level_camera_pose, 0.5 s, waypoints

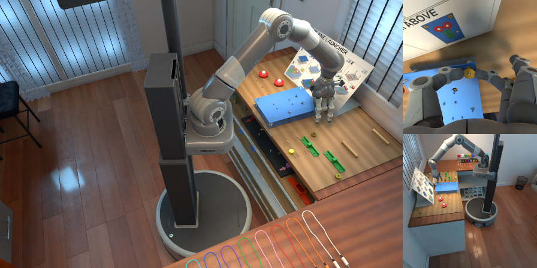R 538 1094 1107, 0 100 0, 9 0 -100, 20, tips 0 -25 157, 30 95 176, 0 19 161, -30 95 176. Base. Camera 1955, -4 76 65, 100 5 0
R635773527500600500509500400020t500500500i500500500m500500500r500500500 B500500500

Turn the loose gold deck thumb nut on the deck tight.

R634769526500600500510500400043t500491501i500522488m500513499r500518490
